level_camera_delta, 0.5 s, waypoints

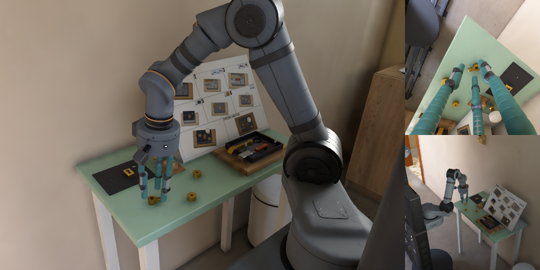R -116 509 649, -10 99 3, -90 -8 -43, 41. Base. Camera 558, 1 47 88, 100 -1 0

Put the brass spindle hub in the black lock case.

R494509502497500489500
